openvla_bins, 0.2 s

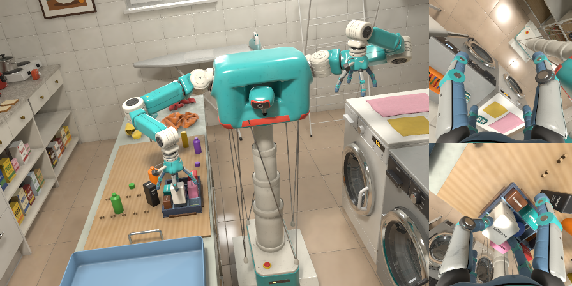R -150 167 1529, 12 87 47, -5 -47 88, 36, tips 0 -25 123, 76 0 122, 0 25 123, -76 0 122. L 542 -214 1467, 12 87 48, -99 13 1, 126, tips 0 73 123, 73 0 123, 0 -73 123, -73 0 123. Base. Camera 996, -12 -87 -47

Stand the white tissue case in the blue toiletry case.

129 132 130 128 128 128 44 128 128 128 128 128 128 128 128 128 128 128 128 128 128 128 128 128 128 255 128 128 128 128 128 128 128 128 128 128 128 128 128 128 128
